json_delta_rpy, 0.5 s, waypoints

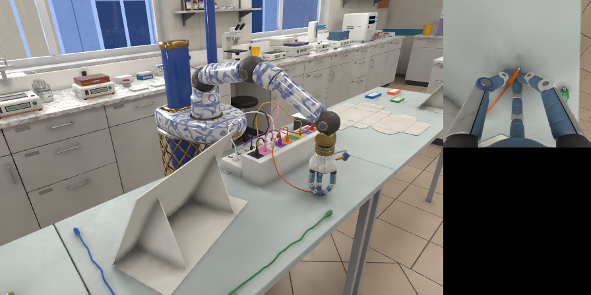R 681 -1 19, 0 0 -100, 61 -79 0, 8, tips 0 -19 152, 7 5 147, -7 4 147. Base. Camera 1106 -790 593, -70 58 -42, 66 75 -4

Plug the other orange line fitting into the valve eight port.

{"arm": {"position": {"x": 0.7, "y": -0.9, "z": -4.2}, "rotation": {"roll": -0.4, "pitch": 0.1, "yaw": 0.1}, "grip": 0.00, "thumb": {"thumb_x": 0.0, "thumb_y": 26.0, "thumb_z": -13.8}, "index": {"index_x": -1.9, "index_y": -10.4, "index_z": -2.1}, "middle": {"middle_x": 1.3, "middle_y": -9.1, "middle_z": -2.2}}, "base": {"forward": 0.1, "left": 0.2, "turn_left": 0.0}}
